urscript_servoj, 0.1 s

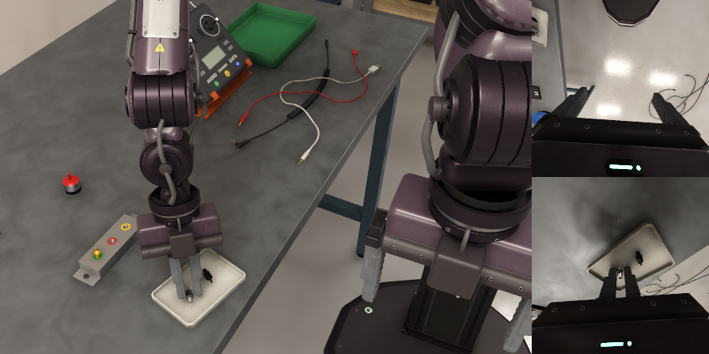R joints -40 111 2 112 -30 3 82, 423 -373 870, 24 19 -95, -63 78 0, 13. L joints 127 -4 -116 68 -78 44 159, 520 -40 1143, 0 0 -100, 0 100 0, 110. Torso joints 764. Camera 847 -52 1566, -67 -31 -68, -42 91 0
servoj([-0.6936, 1.9299, 0.0326, 1.9537, -0.5207, 0.0593, 1.4329]) # right
rq_move(226) # right
servoj([2.2095, -0.0777, -2.0241, 1.1911, -1.3649, 0.7697, 2.7711]) # left
rq_move(0) # left
set_torso([0.764])

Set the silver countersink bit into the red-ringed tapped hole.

servoj([-0.6893, 1.9296, 0.0307, 1.9537, -0.5231, 0.0622, 1.4328]) # right
rq_move(235) # right
